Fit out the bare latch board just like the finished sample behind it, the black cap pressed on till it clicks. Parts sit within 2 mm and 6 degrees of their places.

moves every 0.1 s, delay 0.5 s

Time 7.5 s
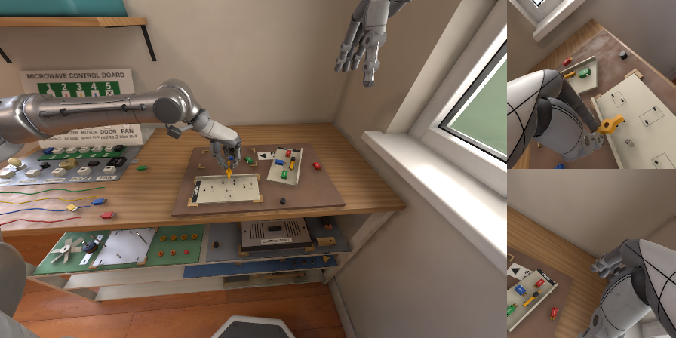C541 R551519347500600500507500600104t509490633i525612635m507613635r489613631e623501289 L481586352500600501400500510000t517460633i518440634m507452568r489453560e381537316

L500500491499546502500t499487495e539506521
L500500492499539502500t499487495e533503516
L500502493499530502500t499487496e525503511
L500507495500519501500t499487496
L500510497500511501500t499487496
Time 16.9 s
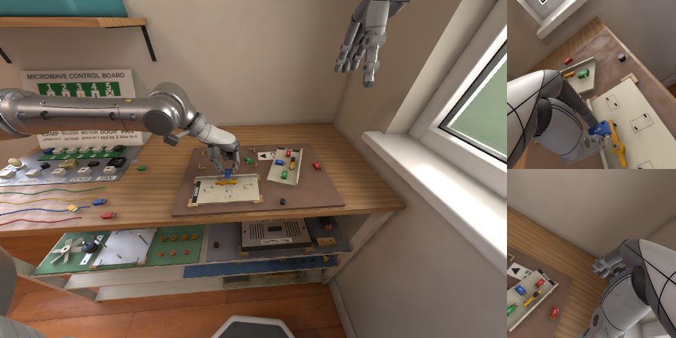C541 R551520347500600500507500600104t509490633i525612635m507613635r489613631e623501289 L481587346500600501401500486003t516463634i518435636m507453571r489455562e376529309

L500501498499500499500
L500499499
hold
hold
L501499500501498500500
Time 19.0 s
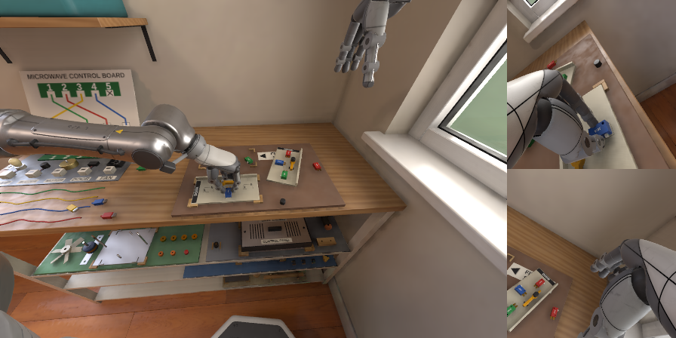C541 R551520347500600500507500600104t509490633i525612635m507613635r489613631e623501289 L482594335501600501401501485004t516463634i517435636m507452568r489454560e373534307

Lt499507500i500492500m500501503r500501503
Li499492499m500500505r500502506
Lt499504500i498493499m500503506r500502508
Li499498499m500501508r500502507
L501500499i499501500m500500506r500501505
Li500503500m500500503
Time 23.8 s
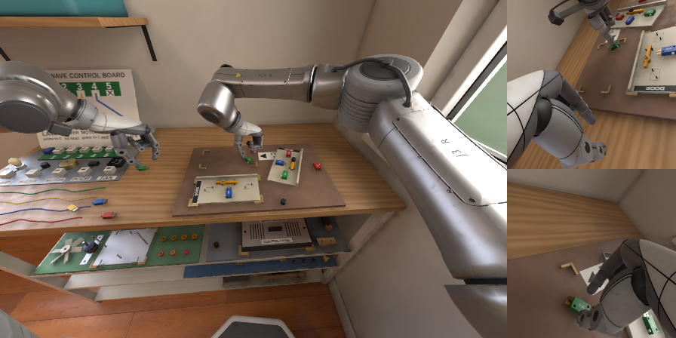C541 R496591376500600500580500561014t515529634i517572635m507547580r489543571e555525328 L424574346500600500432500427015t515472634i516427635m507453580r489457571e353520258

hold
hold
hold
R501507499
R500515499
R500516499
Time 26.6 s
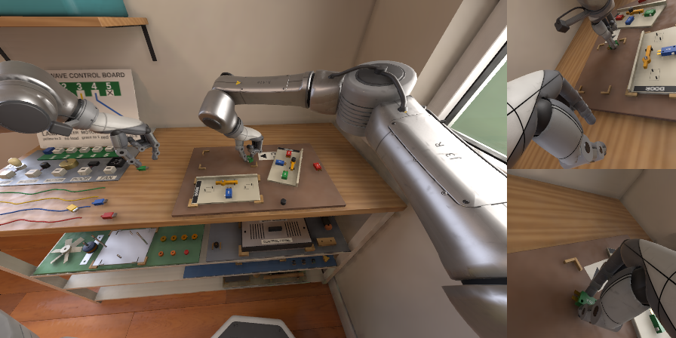C541 R497593376500600500579500561003t516537634i517566635m507547576r489544568e555525328 L425574346500600500432500427015t515472634i516427635m507453580r489457571e353520258

R502500448499458500500t501516495m500500497r500501497
R502504455499464501500t501516495i502484494m500500497
R501509465498472501500t501516495m500501497r500501498
R500512478498482500500t501516495r500501499
R500512488499490500500t502517495
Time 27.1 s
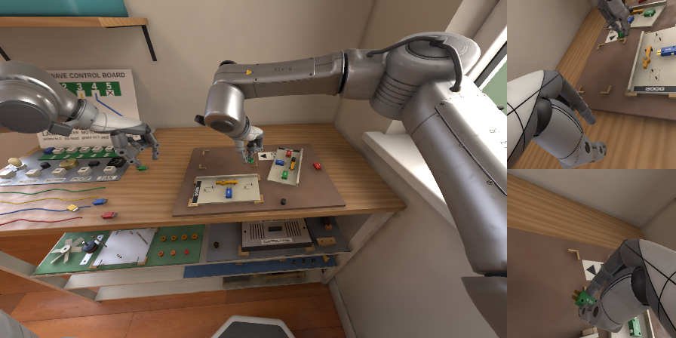C541 R496586358501600501538499592004t516537634i517566635m507547572r489545563e571517325 L425574346500600500432500427015t515472634i516427635m507453580r489457571e353520258

R501508494t502517495
R501503497t502517495 L501499499
Rt502517494
Rt502517494
Rt502517494
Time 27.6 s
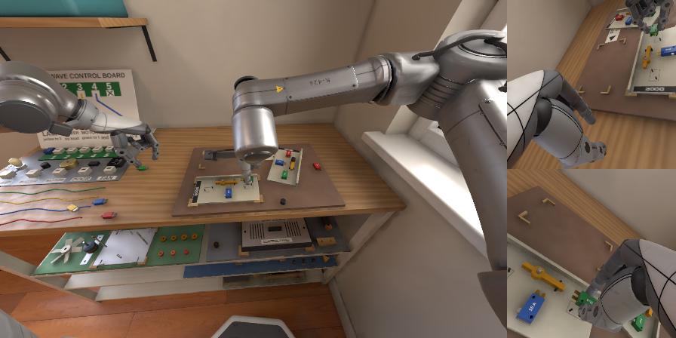C541 R496590343500600501496499600004t516537634i517565635m507548568r489546560e581517323 L424574346500600500432500427015t515472634i516427635m507453580r489457571e353520258

Rt501516494
Rt501516494
R501501499t501516495
R501503499t501516495
R501506499t501516495
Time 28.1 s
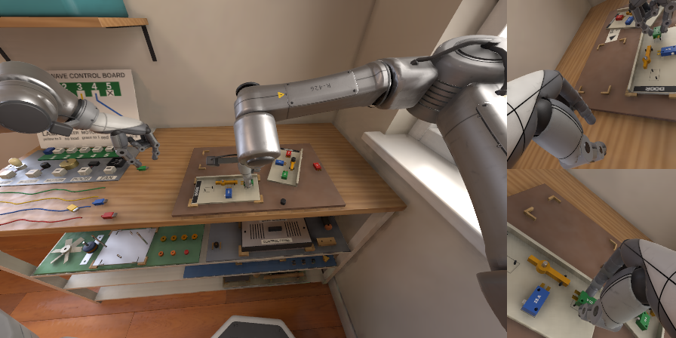C541 R497592342500600500494500600004t516537634i517565635m507548568r489546560e582518323 L425574346500600500432500427015t515472634i516427635m507453580r489457571e353520258

R500505499t501517495
Rt501517495
R501500499t501517495
Rt501517494
Rt501517494
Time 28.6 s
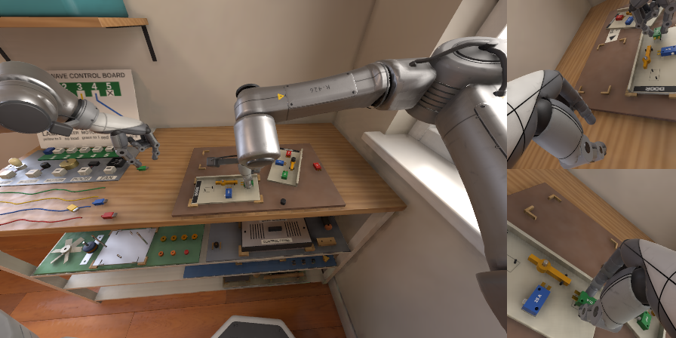C541 R497593342500600500494500600004t516537634i517565635m507548568r489546560e582519323 L425574346500600500432500427015t515472634i516427635m507453580r489457571e353520258

R501500499t500508498i501492498
R501502499t500499500i500499500
Ri500501500
Rt500499500
Ri500501500
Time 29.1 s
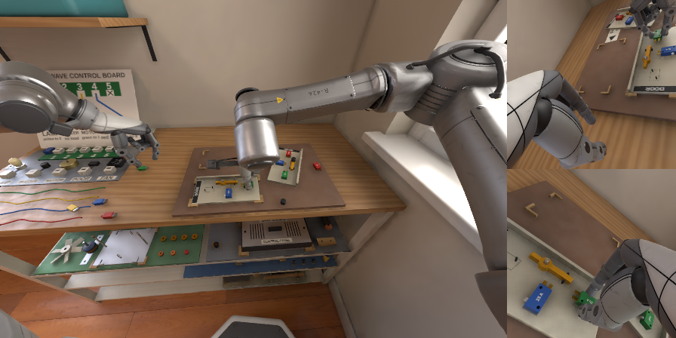C541 R496594342500600500494500600004t516537634i517565635m507548568r489546560e582520324 L425574346500600500432500427015t515472634i516427635m507453580r489457571e353520258

Rt500499500i500501500
Rt499495500i500505500m500500501
Rt499493500i500507500m500501504r500498505
Rt499495500i499505500m500499504r500497507
Ri500501500m500498508r500497507
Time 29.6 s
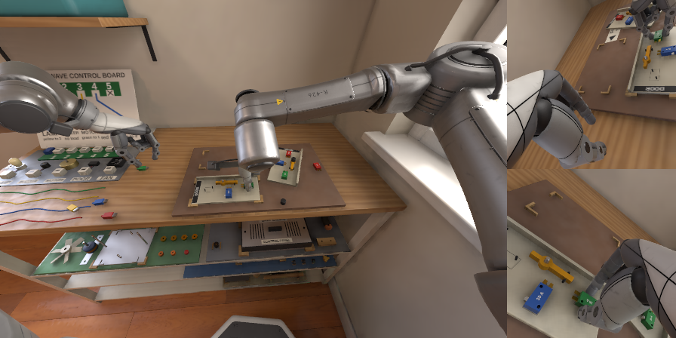C541 R497595342500600500494500600007t516535635i517567635m507548568r489546560e582520324 L425574346500600500432500427015t515472634i516427635m507453580r489457571e353520258

R501494499i500499500r500499506
R501484499r500500504
R507478502500504500500m500500502r500500503
R517479506500511500500m500500502r500500502
R531486511500521500500m500500502
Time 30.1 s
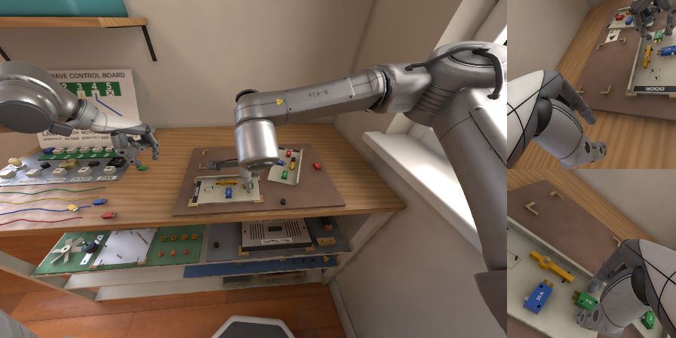C541 R497595342500600500494500600016t515529635i516574635m507547573r489543566e582520324 L425574346500600500432500427015t515472634i516427635m507453580r489457571e353520258

R544494516500530500500m499500502
R554498520500536500500m499501502
R559500522500540499500
R561500523500542499500m500501501
R561500523500542499500e515501494
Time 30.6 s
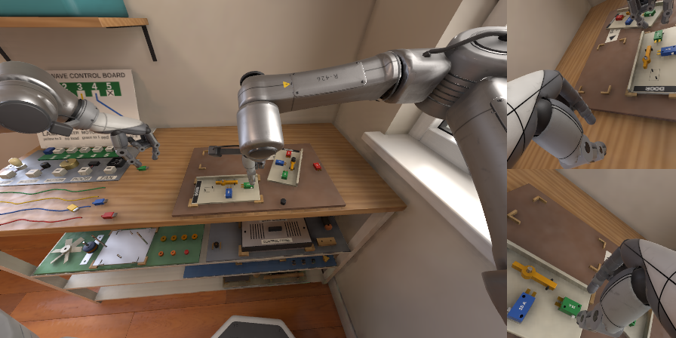C541 R503587345500600500510500600015t515528635i517573635m507546578r489543571e586515321 L425574346500600500432500427015t515472634i516427635m507453580r489457571e353520259

R560500523500541499500e510492492
R559499522500541499500e506486491
R553500520500537499500e503489494
R544503516500530499500e500493497
R532508511500521499500e499500501
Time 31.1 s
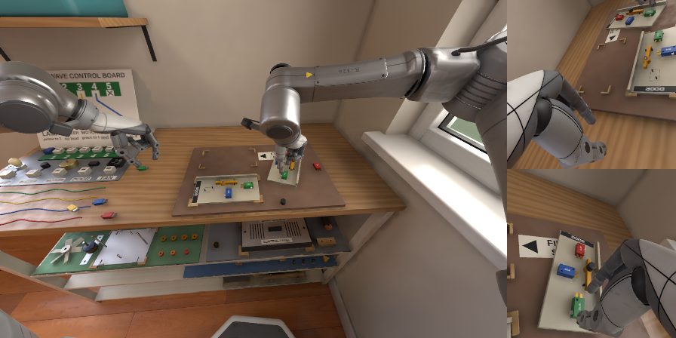C541 R532587356499600500571501570016t515528635i517573635m507547580r489543571e596516318 L424574346500600500432500427015t515472634i516427635m507453580r489457571e353520258

R519511506501512499500
R509509503501506499500
R503504500
hold
hold
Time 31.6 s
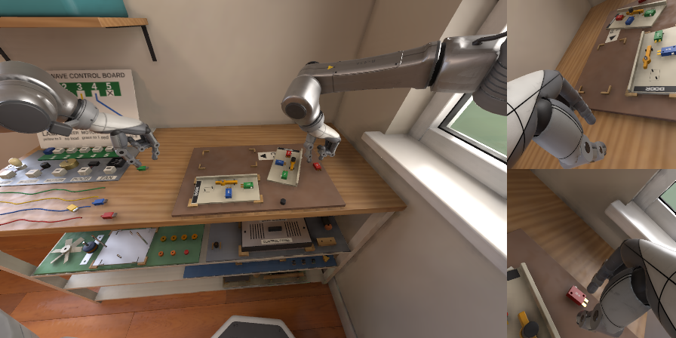C541 R556588365499600500598501519016t515528635i517573635m507547580r489543571e599511314 L424574346500600500432500427015t515472634i516427635m507453580r489457571e353520258

hold
R501508500500499500500
R501515500499498500500
R501517500
R501512500500499500500
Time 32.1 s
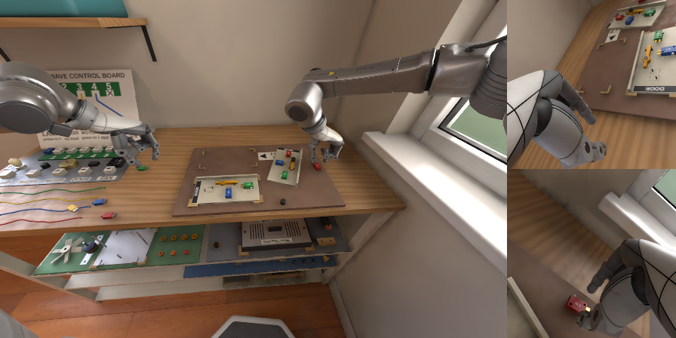C541 R558591366500600500599500514016t515528635i517573635m507547580r489543571e599513315 L424574346500600500432500427015t515472634i516427635m507453580r489457571e353520258

hold
R501501498
hold
hold
Rt501504500i500497500
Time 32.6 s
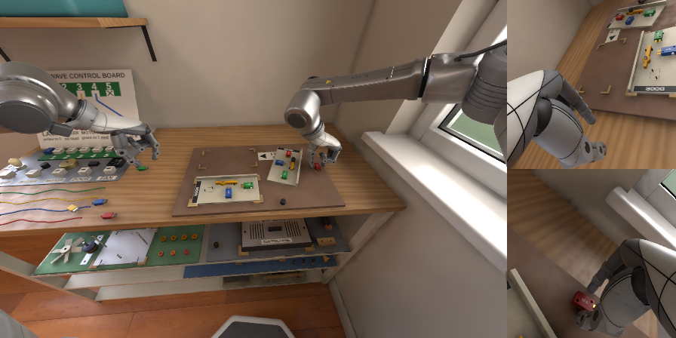C541 R558596367500600499599500516016t515528635i517573635m507547580r489543571e598516316 L424574346500600500432500427015t515472634i516427635m507453580r489457571e353520258

R501500499t501506500i500495500
hold
R501500499t501506500i500494500
Rt501507500i500495500
Ri500495500
Rt501508499i500494500
Rt501506498i500498499
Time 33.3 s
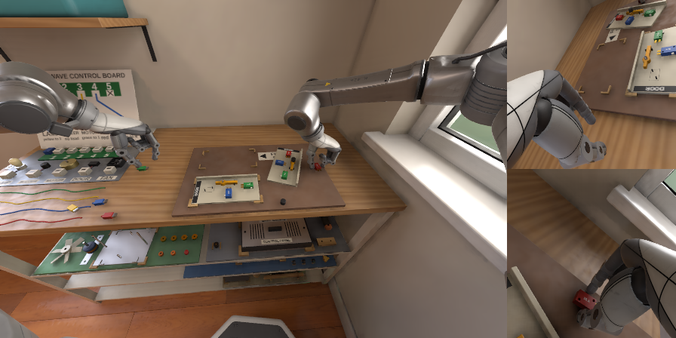C541 R558597367500600500599500516011t515531635i517570636m507547580r489543571e598516317 L424574346500600500432500427015t515472634i516427635m507453580r489457571e353520258

R502499499t501512496i501492497m500500499r500500499
R501490499t502518495i503486495m500500496r500500497
R498479498500499500500t502520493i503481493
R488474495501494500500t502519494r500500497
R476476491501489500500t502518494m500500497r500500497
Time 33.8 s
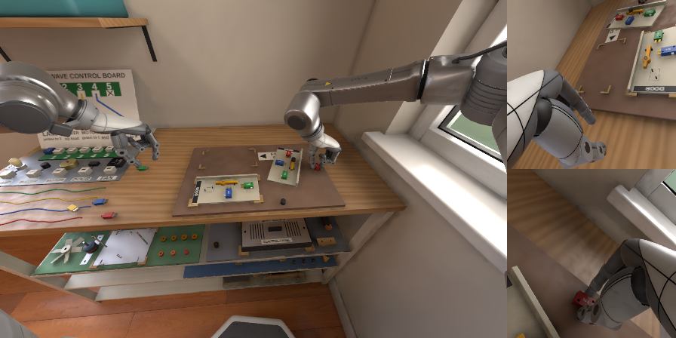C541 R558597367500600500599500516006t516534636i517565636m507547580r489543571e599516317 L424574346500600500432500427015t515472634i516427635m507453580r489457571e353520258

R462485487500482500500t501518494m500500497r500500497
R450494484499476500500t501518494m500500497r500500497
R442499482500473500500t501518494m500500497r500501497
R439499481500472500500t501518494m500500497r500501497
R438499480500471501500t501518494m500500497r500501497
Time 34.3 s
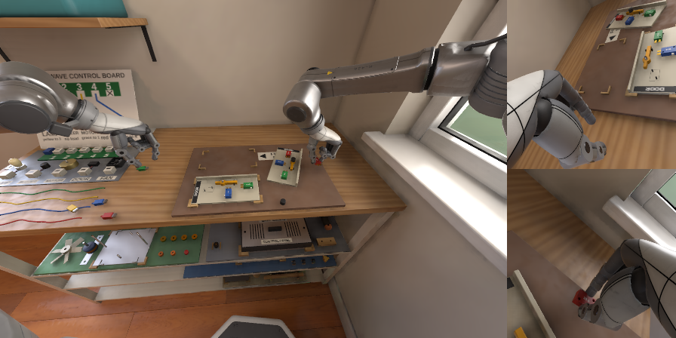C541 R555589365500600500598500522004t516537635i517565636m507547577r489543568e598512315 L424574346500600500432500427015t515472634i516427635m507453580r489457571e353520258

R439499480500470501500t501518494m500500497e467495506
R439499480500470501500t501518494m500500497r500501498e466495505
R438499480500471501500t501518494
R438499480500471501500t501518494m500501498r500502499
R438500480500471502500t501518494
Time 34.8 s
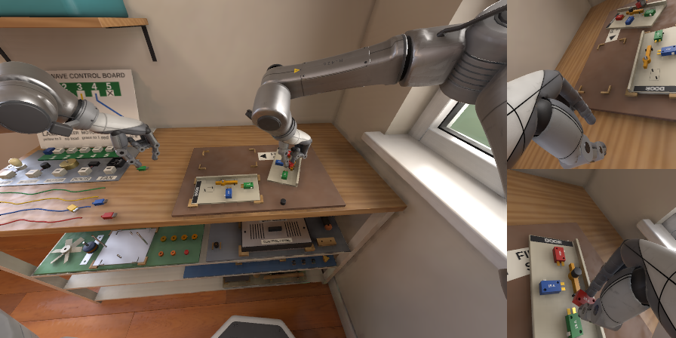C541 R524587356501600500575499566004t516537635i517565636m507548571r489544563e583508319 L424574346500600500432500427015t515472634i516427635m507453580r489457571e353520258

R439499481500471502500t501518494
R442499482500473501500t501518494
R451503485500477501500t500518494
R463509488500482502500t500518494
R477512492500488502500t500518494
